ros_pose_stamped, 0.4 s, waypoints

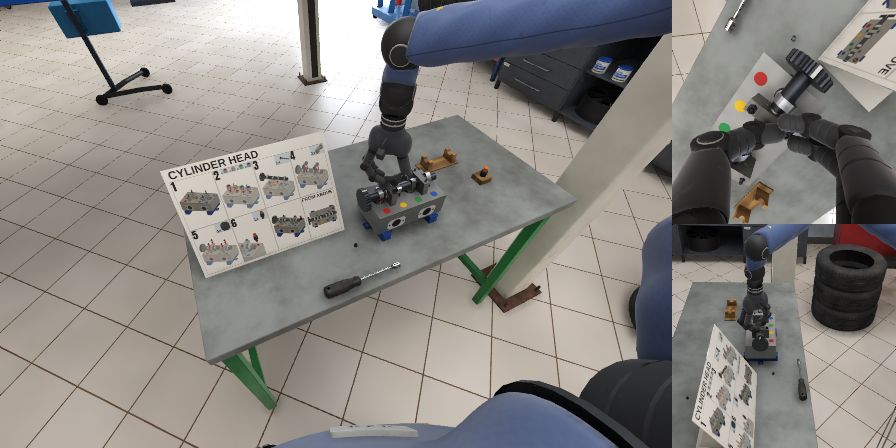R 741 -290 973, 0 0 -100, 65 76 0, 0, tips 0 -9 159, 15 2 157, -15 15 161. Base. Head -12 49. Camera 133 -23 1541, 64 -13 -76, -21 -98 0
pose: {position: {x: 0.7412, y: -0.2900, z: 0.9734}, orientation: {x: 0.349, y: 0.937, z: 0.000, w: 0.001}}
gripper: {position: 0.0000}
thumb: {thumb_x: 0.0000, thumb_y: -0.0094, thumb_z: 0.1590}
index: {index_x: 0.0152, index_y: 0.0018, index_z: 0.1571}
middle: {middle_x: -0.0152, middle_y: 0.0151, middle_z: 0.1615}
base: {forward: 0.0000, left: 0.0000, turn_left: 0.000}
head: {pan: -0.209, tilt: 0.855}

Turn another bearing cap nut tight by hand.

pose: {position: {x: 0.7420, y: -0.2878, z: 0.9728}, orientation: {x: 0.419, y: 0.908, z: 0.000, w: 0.000}}
thumb: {thumb_x: 0.0000, thumb_y: 0.0054, thumb_z: 0.1488}
index: {index_x: 0.0152, index_y: -0.0025, index_z: 0.1543}
middle: {middle_x: -0.0152, middle_y: -0.0015, middle_z: 0.1525}
base: {forward: -0.0001, left: 0.0000, turn_left: 0.000}
